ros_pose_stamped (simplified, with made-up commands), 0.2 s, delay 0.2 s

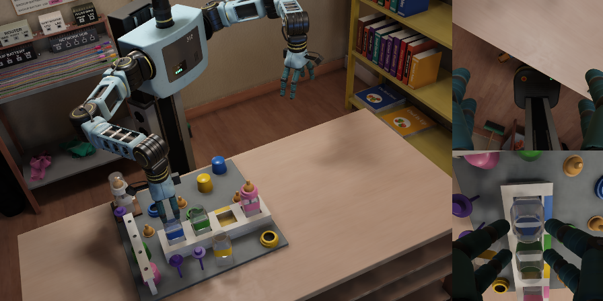R 483 -523 173, 0 0 -100, -82 58 0, 34, tips 18 -25 131, 19 25 131, -19 25 131, -19 -25 131. L 539 91 254, 0 0 -100, 0 -100 0, 112, tips 19 66 131, 19 -66 131, -19 -66 131, -19 66 131. Base. Camera 1221 -1055 1107, -52 56 -64, 79 60 -11
right_pose: {position: {x: 0.4825, y: -0.5230, z: 0.1730}, orientation: {x: -0.461, y: 0.887, z: 0.001, w: 0.003}}
right_gripper: {position: 0.0339}
right_thumb: {thumb_x: 0.0183, thumb_y: -0.0252, thumb_z: 0.1312}
right_index: {index_x: 0.0186, index_y: 0.0249, index_z: 0.1313}
right_middle: {middle_x: -0.0186, middle_y: 0.0250, middle_z: 0.1311}
right_ring: {ring_x: -0.0186, ring_y: -0.0252, ring_z: 0.1312}
left_pose: {position: {x: 0.5392, y: 0.0908, z: 0.2535}, orientation: {x: -1.000, y: 0.000, z: 0.001, w: 0.001}}
left_gripper: {position: 0.1117}
left_thumb: {thumb_x: 0.0186, thumb_y: 0.0661, thumb_z: 0.1310}
left_index: {index_x: 0.0186, index_y: -0.0661, index_z: 0.1310}
left_middle: {middle_x: -0.0186, middle_y: -0.0661, middle_z: 0.1310}
left_ring: {ring_x: -0.0186, ring_y: 0.0661, ring_z: 0.1310}
base: {forward: 0.0000, left: 0.0000, turn_left: 0.000}

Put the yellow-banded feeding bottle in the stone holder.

right_pose: {position: {x: 0.4815, y: -0.5206, z: 0.1747}, orientation: {x: -0.461, y: 0.887, z: 0.000, w: 0.002}}
right_gripper: {position: 0.0346}
right_thumb: {thumb_x: 0.0183, thumb_y: -0.0257, thumb_z: 0.1313}
right_index: {index_x: 0.0186, index_y: 0.0248, index_z: 0.1314}
right_middle: {middle_x: -0.0186, middle_y: 0.0251, middle_z: 0.1310}
right_ring: {ring_x: -0.0186, ring_y: -0.0250, ring_z: 0.1312}
left_pose: {position: {x: 0.5379, y: 0.0934, z: 0.2539}, orientation: {x: -1.000, y: 0.000, z: 0.000, w: 0.000}}
base: {forward: 0.0057, left: -0.0089, turn_left: 0.000}
